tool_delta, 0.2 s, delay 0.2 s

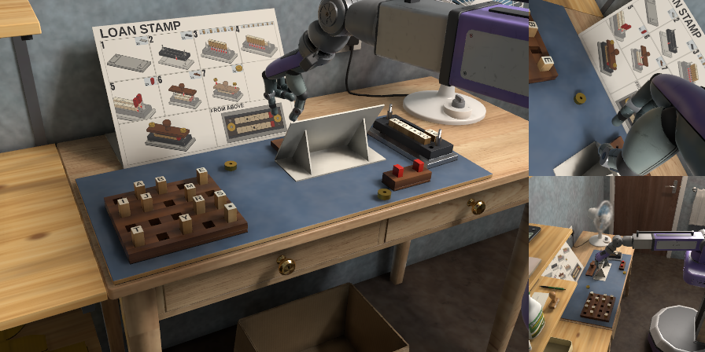R 41 412 958, 5 99 10, -83 -1 56, 11, tips 15 27 121, 15 68 123, 6 36 87, -9 31 79, -18 32 70. Base. Camera 566, 1 50 87, 100 -1 0

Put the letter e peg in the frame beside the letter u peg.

R588559527505498536499t500501500i501500500m500500500r500500499l500500501 B500500500
